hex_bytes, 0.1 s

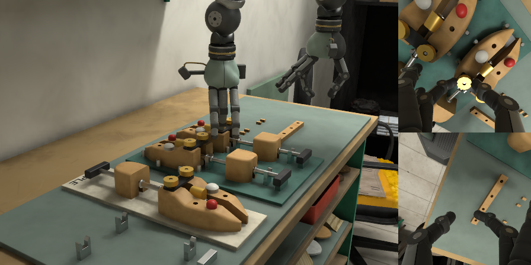R 305 283 1079, 0 100 -1, -100 0 2, 31, tips 0 -25 145, 23 102 130, 0 23 146, -23 103 129. L 51 330 983, 0 100 0, -9 0 100, 21, tips 0 20 145, 23 -77 145, 0 -19 147, -23 -78 145. Base. Camera 1320, 0 34 94, 100 -1 0

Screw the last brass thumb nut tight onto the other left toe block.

800800800800800800C148008008008008008008008008008008008008058087FB7FF801576D2E800800800800800800800800800800800800800800800
